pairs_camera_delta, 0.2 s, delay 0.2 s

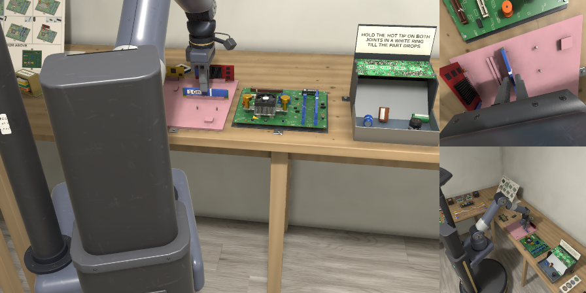R -42 -172 1382, 3 83 55, -18 55 -82, 14. Base. Camera 1469, -3 -83 -55

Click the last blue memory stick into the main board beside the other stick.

position x=+1 y=+10 z=+8 | base forward=+0 left=+0 turn_left=+0.0
